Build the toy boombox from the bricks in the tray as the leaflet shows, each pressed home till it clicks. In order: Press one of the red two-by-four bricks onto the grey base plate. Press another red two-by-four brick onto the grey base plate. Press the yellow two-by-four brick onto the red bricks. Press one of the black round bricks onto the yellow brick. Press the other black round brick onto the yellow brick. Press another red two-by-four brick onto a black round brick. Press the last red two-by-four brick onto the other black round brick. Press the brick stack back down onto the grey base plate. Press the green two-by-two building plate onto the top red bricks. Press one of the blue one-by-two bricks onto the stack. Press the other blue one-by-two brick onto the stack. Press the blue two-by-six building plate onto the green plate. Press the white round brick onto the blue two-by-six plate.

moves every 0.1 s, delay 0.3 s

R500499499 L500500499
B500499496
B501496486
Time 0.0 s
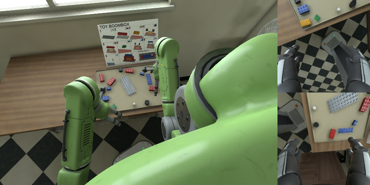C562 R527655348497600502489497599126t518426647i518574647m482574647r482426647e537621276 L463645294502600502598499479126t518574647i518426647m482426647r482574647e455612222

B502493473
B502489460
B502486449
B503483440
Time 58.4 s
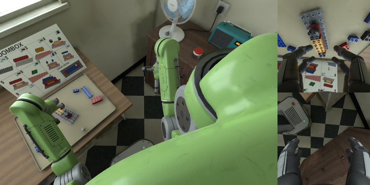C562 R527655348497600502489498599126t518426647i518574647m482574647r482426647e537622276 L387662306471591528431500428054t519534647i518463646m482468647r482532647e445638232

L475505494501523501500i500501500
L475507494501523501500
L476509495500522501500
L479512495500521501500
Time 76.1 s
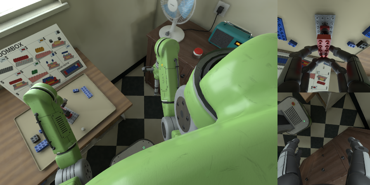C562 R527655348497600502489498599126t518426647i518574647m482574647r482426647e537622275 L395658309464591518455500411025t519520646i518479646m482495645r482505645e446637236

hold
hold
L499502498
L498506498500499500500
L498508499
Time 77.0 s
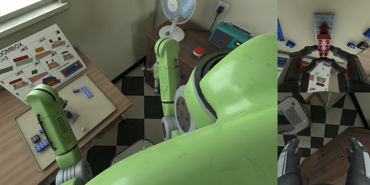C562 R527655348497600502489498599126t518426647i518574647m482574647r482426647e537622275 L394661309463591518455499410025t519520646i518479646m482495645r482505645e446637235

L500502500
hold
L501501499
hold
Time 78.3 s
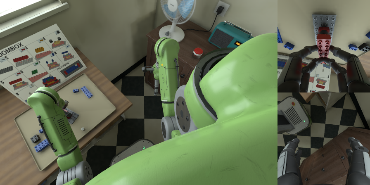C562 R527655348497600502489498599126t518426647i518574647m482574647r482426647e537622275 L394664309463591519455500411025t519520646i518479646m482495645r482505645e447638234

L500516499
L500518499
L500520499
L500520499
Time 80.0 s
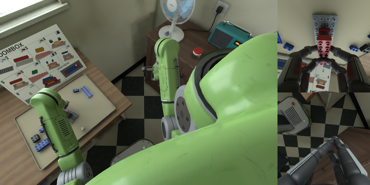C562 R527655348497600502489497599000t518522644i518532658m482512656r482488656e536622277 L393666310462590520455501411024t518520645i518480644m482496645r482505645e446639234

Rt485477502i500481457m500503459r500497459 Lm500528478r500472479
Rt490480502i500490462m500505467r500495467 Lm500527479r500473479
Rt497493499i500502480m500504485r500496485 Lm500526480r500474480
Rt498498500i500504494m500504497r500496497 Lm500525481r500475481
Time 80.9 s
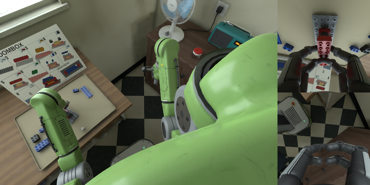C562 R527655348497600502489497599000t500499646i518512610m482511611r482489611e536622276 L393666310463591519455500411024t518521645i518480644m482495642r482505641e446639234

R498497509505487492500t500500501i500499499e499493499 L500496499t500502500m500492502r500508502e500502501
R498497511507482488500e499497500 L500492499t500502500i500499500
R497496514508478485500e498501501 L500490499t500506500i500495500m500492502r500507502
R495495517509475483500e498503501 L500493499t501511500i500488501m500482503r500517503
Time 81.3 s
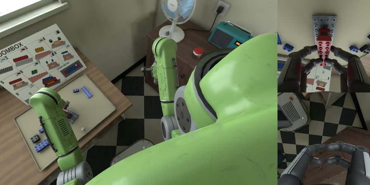C562 R527655350502600505481496598000t500500646i518512609m482511608r482489609e537621276 L394666309464591518455500411029t518523646i518478645m482491641r482510641e447639233

R493495519510472481500e498506498 L498498500t501508500i500490501m500482503r500517503
R492495519510472480500e499509497 L498500501t500503500i500495501e499501502
R491494518509472479500 L498500501t500499501i500500501m500494502r500506502
R490494517509472478500 Lm500498501
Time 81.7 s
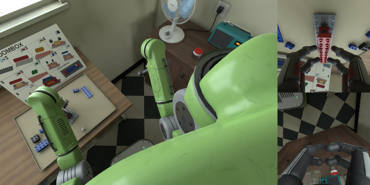C562 R526653356517597517454493589000t500500647i518511608m482511608r482489608e536621276 L394663309463591519454500411036t518527646i518475645m482483643r482517643e447639234

R489495516509472478500 L499500500
R487494516510473478500 L498500500
R486494515510473478500 L498499500
R485495514509474477500 L498499501r500499500
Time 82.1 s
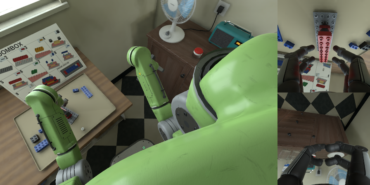C562 R523650366535583544418505556000t500500647i518511608m482511608r482489608e536623274 L393662310463591518455500411048t518532647i518468646m482467647r482533647e446638235

R484495514509474476500 L498500501m500501500
R482495513510474476500 L498500501501500501500
R481495512510474476500
R480495511510475476500 L499499500m500501500
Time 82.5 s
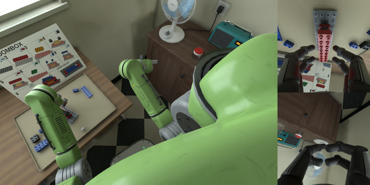C562 R516647374537562569407531522000t500500647i518511608m482511608r482489608e538627271 L392662310463591519455500411047t518532647i518468647m482467647r482533647e446638236

R479495510511475476500 L499500500
R477496508511476475500
R475496507512476475500e507500492 L500501500
R474496506512476475500 L500502500
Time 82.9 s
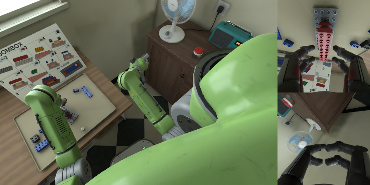C562 R507643381525539588422562495000t500500647i518511608m482511608r482489608e541629267 L391662311462591519455500411047t518532647i518468647m482467647r482533647e445638236

R474497504512477475500 L500504499
R473497501513477475500 L501505499
R471497499514477475500 L501504499
R471499497514477475500 L500504499
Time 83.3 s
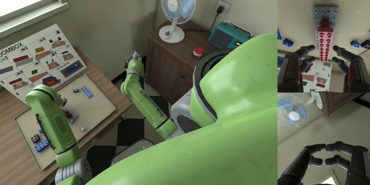C562 R495641385502517598455588485000t500500647i518511608m482511608r482489608e543630264 L391664311463591519455500411047t518532647i518468647m482468647r482533647e445638236

R470500495514477475500 L500505499
R470500492515477476500 L501506499
R470502489516477477500 L501505499
R470504486516477477500 L500505499
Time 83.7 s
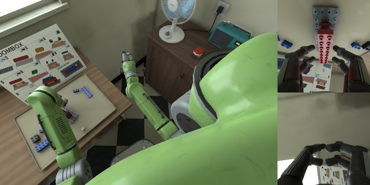C562 R481640384472503596495600496000t500500647i518511608m482511608r482489608e544632262 L391666311462591519455500411047t518532647i518468647m482468647r482533647e446639235

R471505484516477477500 L500505500
R472506481517477477500 L500504500
R473507478518476478500 L501503499
R474509476518475479500 L501503498
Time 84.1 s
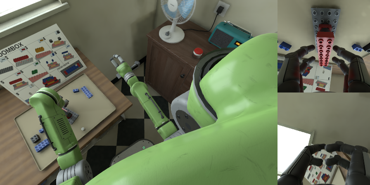C562 R467640380445497583525595520000t500500647i518511608m482511608r482489608e542636263 L391668311462591519455500411047t518532647i518468647m482468647r482533647e446639235

R476510474517475480500
R478512471517475481500
R480514469518474481500
R481514468518473482500
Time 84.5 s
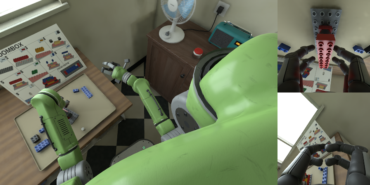C562 R452645369416503555541570559000t500500647i518511608m482511608r482489608e540639266 L391670311462591519455500411047t518532647i518468647m482468647r482533647e446639234

R483516466517472483500
R485517464517472483500
R486518463517471484500
R487519462516471485500
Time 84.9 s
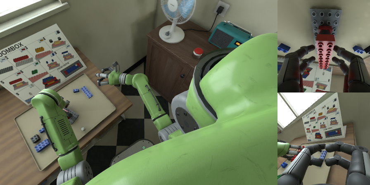C562 R442651354404518523528539588000t500500647i518511608m482511608r482489608e537639271 L391670311462591519455500411047t518532647i518468647m482468647r482533647e446640234

R488519462515471486500
R488518464512475489500
R486517468508481492500
R481514472504489495500
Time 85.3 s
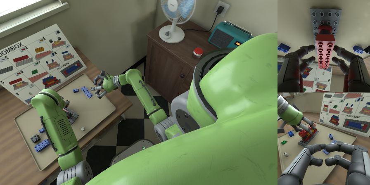C562 R436660337409539490494511599000t500500647i518511608m482511608r482489608e533639277 L391670311462591519455500411047t518532647i518468647m482468647r482533647e447640234

R478511477
R477510479
R477509480
R479508481
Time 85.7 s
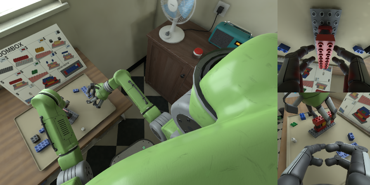C562 R431668323419552472467500595000t500500647i518511608m482511608r482489608e529638281 L391670311462591519455500411047t518532647i518468647m482468647r482533647e447640234

R481507483
R484506486
R488505489
R492503493
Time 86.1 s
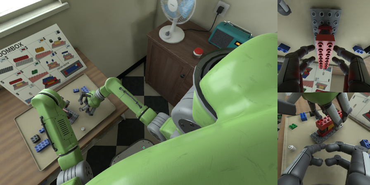C562 R419673313421553471466501594000t500500647i518511608m482511608r482489608e527638280 L391670311462591519455500411047t518532647i518468647m482468647r482533647e447640234

R495501495
hold
R500500499
hold
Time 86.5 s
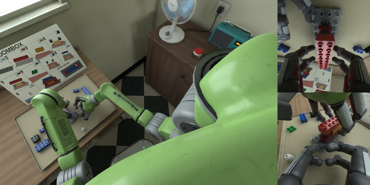C562 R413675308420553471466500594000t500500647i518511608m482511608r482489608e525639280 L391670311462591519455500411047t518532647i518468647m482468647r482533647e447640234

hold
hold
hold
hold
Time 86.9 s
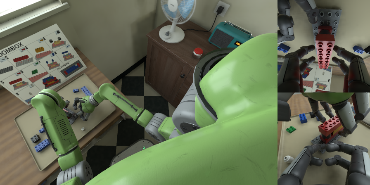C562 R413676308420553471466500594000t500500647i518511608m482511608r482489608e525639280 L391670311462591519455500411047t518532647i518468647m482468647r482533647e447640234

R502499499
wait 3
R498500497 Lt500495500i500505500m500505500r500495500
R496501496 L500499499499501500500
R496503496 Lt500495500i500505500m500505500r500494500
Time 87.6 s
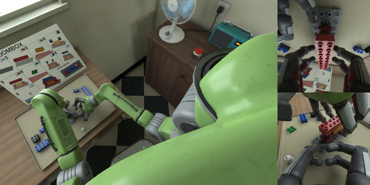C562 R413676308420553471466500594000t500500647i518511608m482511608r482489608e525639280 L391670311462591519455500411047t518532647i518468647m482468647r482533647e447640234

R497504496 Lt500495500i500505500m500505500r500494500
R499503497 Lt500495500i500505500m500505500r500494500
R500503498 Lt500495500i500505500m500505500r500494500
R501503499 Lt500495500i500505500m500505500r500494500
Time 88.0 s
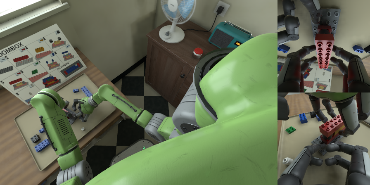C562 R411677306420553471466501594000t500500647i518511608m482511608r482489608e524639280 L391670311463591519454499411037t518526647i518473647m482473647r482527647e446639234

R501503500 Lt500499500i500501500m500505500r500498500
R500504500 Lt500494498i500509498m500508498r500491497
R500506499 Lt500483493i500524491m500523491r500476490
R500508499 Lt500474488i500536482m500535482r500464481
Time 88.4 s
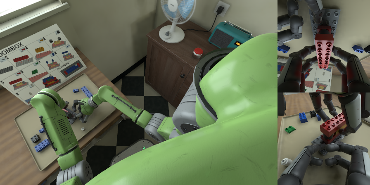C562 R411678306420553471466500594000t500500647i518511608m482511608r482489608e524639280 L391670311463591519454499411029t518522647i518477647m482477647r482522647e446639234

R500510499 Lt500473487i500537480m500537480r500462479
R500512499 Lr500463480
R499513499t498501500
R499513499
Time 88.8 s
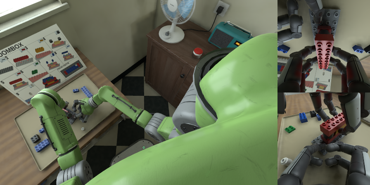C562 R411678306420552471466500594000t501500647i518511608m482511608r482489608e524639281 L390670311463591519454499411025t518520646i518479646m482479646r482520646e446639235

Rt497500500
hold
Rt496500499
hold
Rt495499500
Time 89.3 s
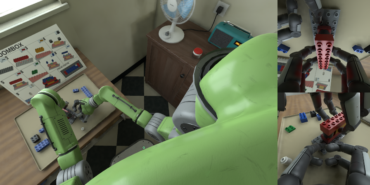C562 R410679307419551471466500594000t503500647i518511608m482511608r482489608e523639281 L390670311462591519454499411025t518520646i518479646m482479646r482520646e445639235

Rt495501499
R501513498t495502498 L501499499502500499500
R501515498t495496500 L500500498503500499500
R501515499t495497500 L500500497504500498500
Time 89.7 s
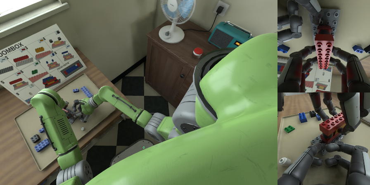C562 R410679307419551471466500594000t502503647i518511608m482511608r482489608e523639281 L390670311463591519454499411025t518520646i518479646m482479646r482520646e446639235

R501515500t495499499 L499499497505500497500
Rt495499498 L499499497505500497500
R501515499 L499498496506500497500
Rt495499498 L499498496506499497500i500538479r500466482
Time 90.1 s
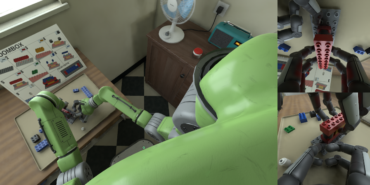C562 R410679307419551471466499594000t502504646i518511608m482511608r482489608e523639281 L390671311464591523454504411025t518520646i518479646m482479646r482519646e446640233

Rt494498498 L499498497506500497500
Rt494497499 L500498497506500497500
Rt494492500 L500498497505500497500
Rt493494500 Lt500476490m500539479r500467484
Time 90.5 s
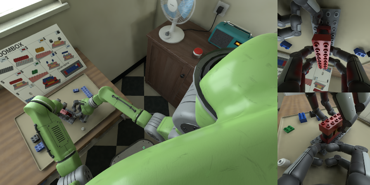C562 R410679307419551471466499594000t503503645i518511608m482511608r482489608e523639281 L389670310468590529454512412025t518519645i518478647m482478647r482518645e447641230

Rt493490501 L500498498502500499500
Rt492491501
Rt492491501
Rt492490501
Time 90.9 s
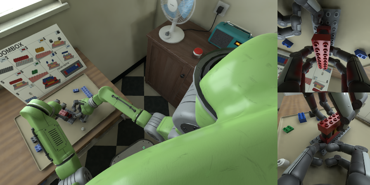C562 R410679307419551471466499594000t503501645i518511608m482511608r482489608e523639281 L389670310470590533455517413025t518519645i518478647m482477647r482518645e447641228

Rt492489501
Rt491488501
hold
L501498499502500499500
Rt492489501 L500498498504500499500
L500498497505500498500i500540477m500539478
L499498497506500497500
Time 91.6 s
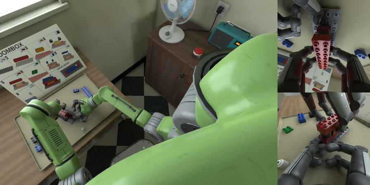C562 R409679307419551472467499594000t501498644i518511608m482511608r482489608e523639281 L389670309470590533455517413025t518519645i518478647m482477647r482518645e447641228

L499498497507500497500t501477490i500539478r500468485
Rt492490501 L499498496507500497500m500540477
L499499497506500497500
Rt492490501 L499499497506500497500i500539477r500466483
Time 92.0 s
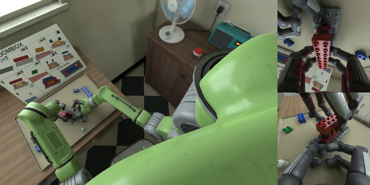C562 R409679307419551472467499594000t501498644i518511608m482511608r482489608e523639281 L389670309471589536455521413025t518519645i518478647m482478647r482518645e448641226

R506515496 L499499497506500497500
L500499498505501497500
L500499498504501498500
Rt493490501
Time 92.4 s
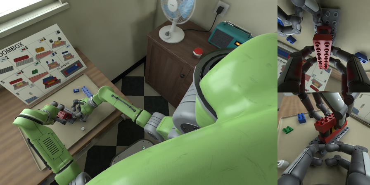C562 R409679307419551472467499594000t501499644i518511608m482511608r482489608e523639282 L389670308475586544456530415025t519519646i518478647m482479646r482520646e450642224

hold
hold
hold
hold
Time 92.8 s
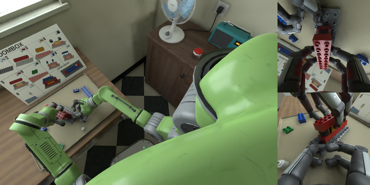C562 R409679307419551472467499594000t501499644i518511608m482511608r482489608e523639281 L388670307478584549457536417025t519519646i518478647m482479646r482520646e450642222

L500500498503500498500
L499500497505500497500
Re501500499 L499501497505500498500i500538478m500537479e502507497
Rt493490502 L499500498504501498500
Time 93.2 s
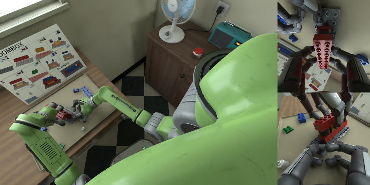C562 R409679307419551472467499594000t501499643i518511608m482511608r482489608e523639281 L388670307478584549457537417025t519519646i518479647m482479646r482520646e451642222

L500500499503501498500
L500497500501500499500
L501495501499500500500
L501495501498500502500
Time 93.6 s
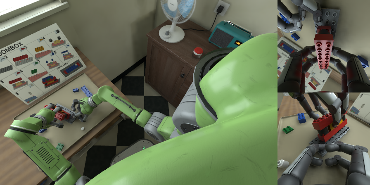C562 R409678307419551472467499594000t501499643i518511608m482511608r482489608e523638282 L388669306481581555459544420025t519520646i518479646m482480646r482521646e451643221

L501496502494500504500
L502495504490501505500
R505514497 L502495505487500506500
L502496505486500507500
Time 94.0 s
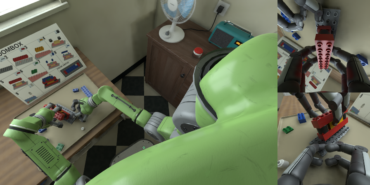C562 R409678307419551472467499594000t501499643i518511608m482511608r482489608e523638281 L388667306480582553458542419025t519520646i518479646m482480646r482521646e451643221

R505513497 L502497506486500507500t499474488i500537479m500536480r500464482
R505512497 L503499505486500506500
R505511497t494490502 L502499504489500505500
R505510497 L502500503492500504500
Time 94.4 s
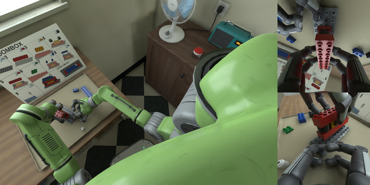C562 R409678307419551472467499594000t501499643i518511608m482511608r482489608e523638281 L388666308472589537455521413025t519520646i518480646m482480645r482521646e447642227

R505509496 L501500501495500502500
R505508496t494489502
L501499499
hold
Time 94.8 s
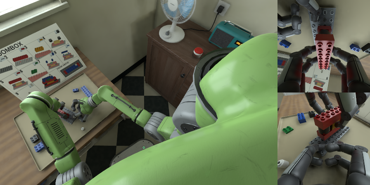C562 R409678307419552472467499594000t500499644i518511608m482511608r482489608e523637281 L389666309466591523454505411025t518520646i518480646m482480645r482521646e446640233

hold
hold
R504505497t495489502
R504502497
R503499497
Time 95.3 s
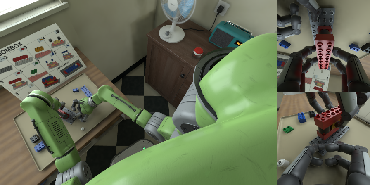C562 R410678307419552472467500594000t500498644i518511608m482511608r482489608e523637281 L389665309466591522454504411025t518520646i518480646m482480645r482521646e446640233

R502497497
R503494499t496496500 L501500500
R505492500t496500499 L503500500500499501500
R508494501t499509499 L505501499499499501500
